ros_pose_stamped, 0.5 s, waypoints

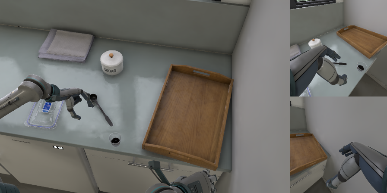R 576 -42 318, 14 34 -93, 97 -23 7, 93, tips 15 -10 122, 21 103 119, 4 105 123, -13 105 119, -28 101 98. L 424 417 165, 17 -49 -86, -88 -47 9, 58, tips 15 -13 122, 23 -86 123, 6 -85 123, -9 -31 77, -18 -32 69. Camera 323 -215 1119, 29 49 -82, 87 -49 1
right_pose: {position: {x: 0.5765, y: -0.0421, z: 0.3179}, orientation: {x: -0.766, y: -0.615, z: -0.166, w: 0.089}}
right_gripper: {position: 0.0931}
right_thumb: {thumb_x: 0.0148, thumb_y: -0.0097, thumb_z: 0.1220}
right_index: {index_x: 0.0213, index_y: 0.1034, index_z: 0.1191}
right_middle: {middle_x: 0.0039, middle_y: 0.1051, middle_z: 0.1229}
right_ring: {ring_x: -0.0126, ring_y: 0.1053, ring_z: 0.1195}
right_little: {little_x: -0.0284, little_y: 0.1015, little_z: 0.0984}
left_pose: {position: {x: 0.4236, y: 0.4174, z: 0.1652}, orientation: {x: 0.832, y: -0.486, z: 0.205, w: 0.172}}
left_gripper: {position: 0.0575}
left_thumb: {thumb_x: 0.0154, thumb_y: -0.0130, thumb_z: 0.1223}
left_index: {index_x: 0.0234, index_y: -0.0856, index_z: 0.1232}
left_middle: {middle_x: 0.0062, middle_y: -0.0855, middle_z: 0.1228}
left_ring: {ring_x: -0.0086, ring_y: -0.0310, ring_z: 0.0769}
left_little: {little_x: -0.0183, little_y: -0.0317, little_z: 0.0692}

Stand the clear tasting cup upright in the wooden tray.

right_pose: {position: {x: 0.5764, y: -0.0421, z: 0.3178}, orientation: {x: -0.766, y: -0.615, z: -0.166, w: 0.089}}
left_pose: {position: {x: 0.4687, y: 0.3775, z: 0.0787}, orientation: {x: 0.806, y: -0.436, z: 0.308, w: 0.256}}
left_gripper: {position: 0.0683}
left_thumb: {thumb_x: 0.0146, thumb_y: -0.0060, thumb_z: 0.1223}
left_index: {index_x: 0.0233, index_y: -0.0894, index_z: 0.1234}
left_middle: {middle_x: 0.0068, middle_y: -0.0894, middle_z: 0.1231}
left_ring: {ring_x: -0.0086, ring_y: -0.0312, ring_z: 0.0777}
left_little: {little_x: -0.0181, little_y: -0.0320, little_z: 0.0708}
